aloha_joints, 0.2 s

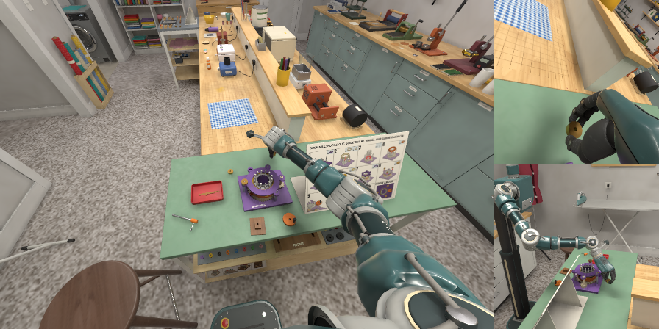R joints 49 28 -53 62 19 -65 64, 702 -242 88, 2 0 -100, 85 -52 1, 18, tips 15 32 123, 24 65 125, 6 66 125, -10 43 56, -22 42 51. Torso joints 874. Base. Head -10 50. Camera 132 -17 731, 63 -11 -77, -18 -98 0
[0.856, 0.492, -0.920, 1.085, 0.327, -1.132, 1.124, 0.19, 0.015, 0.032, 0.123, 0.024, 0.065, 0.125, 0.006, 0.066, 0.125, -0.010, 0.043, 0.056, -0.022, 0.042, 0.051, 0.874, 0.000, 0.000, 0.000, -0.176, 0.873]

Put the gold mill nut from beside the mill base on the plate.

[0.805, 0.670, -0.918, 1.384, 0.523, -1.059, 0.823, 0.04, 0.017, 0.056, 0.114, 0.021, 0.053, 0.121, 0.005, 0.053, 0.120, -0.010, 0.043, 0.056, -0.021, 0.041, 0.051, 0.874, 0.000, 0.000, 0.000, -0.175, 0.873]
